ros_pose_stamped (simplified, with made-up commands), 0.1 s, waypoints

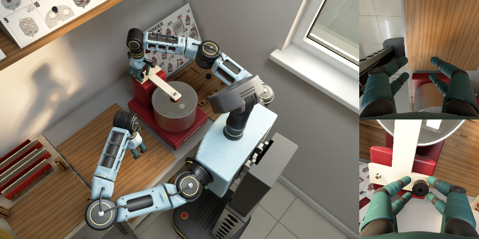R 598 -91 280, 0 0 -100, -16 99 0, 29, tips 19 -23 131, 19 23 131, -19 23 131, -19 -23 131. L 359 210 269, 0 0 -100, 100 -9 0, 43, tips 19 30 131, 19 -29 131, -19 -29 131, -19 29 131. Base. Camera -90 482 1311, 32 -41 -85, -78 -63 1
right_pose: {position: {x: 0.5978, y: -0.0909, z: 0.2796}, orientation: {x: 0.080, y: -0.997, z: -0.001, w: 0.002}}
right_gripper: {position: 0.0293}
right_thumb: {thumb_x: 0.0189, thumb_y: -0.0228, thumb_z: 0.1310}
right_index: {index_x: 0.0186, index_y: 0.0227, index_z: 0.1310}
right_middle: {middle_x: -0.0186, middle_y: 0.0227, middle_z: 0.1311}
right_ring: {ring_x: -0.0186, ring_y: -0.0229, ring_z: 0.1314}
left_pose: {position: {x: 0.3585, y: 0.2099, z: 0.2693}, orientation: {x: 0.737, y: 0.675, z: 0.002, w: 0.001}}
left_gripper: {position: 0.0427}
left_thumb: {thumb_x: 0.0188, thumb_y: 0.0296, thumb_z: 0.1314}
left_index: {index_x: 0.0186, index_y: -0.0293, index_z: 0.1312}
left_middle: {middle_x: -0.0186, middle_y: -0.0291, middle_z: 0.1314}
left_ring: {ring_x: -0.0186, ring_y: 0.0292, ring_z: 0.1313}
base: {forward: 0.0000, left: 0.0000, turn_left: 0.000}

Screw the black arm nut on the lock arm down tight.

right_pose: {position: {x: 0.5980, y: -0.0912, z: 0.2801}, orientation: {x: 0.499, y: -0.867, z: 0.000, w: 0.002}}
right_gripper: {position: 0.0180}
right_thumb: {thumb_x: 0.0189, thumb_y: -0.0168, thumb_z: 0.1310}
right_index: {index_x: 0.0186, index_y: 0.0177, index_z: 0.1311}
right_middle: {middle_x: -0.0186, middle_y: 0.0177, middle_z: 0.1311}
right_ring: {ring_x: -0.0186, ring_y: -0.0160, ring_z: 0.1314}
left_pose: {position: {x: 0.3588, y: 0.2099, z: 0.2693}, orientation: {x: 0.740, y: 0.672, z: -0.002, w: 0.002}}
left_gripper: {position: 0.0424}
left_thumb: {thumb_x: 0.0187, thumb_y: 0.0311, thumb_z: 0.1313}
left_index: {index_x: 0.0186, index_y: -0.0298, index_z: 0.1317}
left_middle: {middle_x: -0.0186, middle_y: -0.0290, middle_z: 0.1315}
left_ring: {ring_x: -0.0186, ring_y: 0.0291, ring_z: 0.1314}
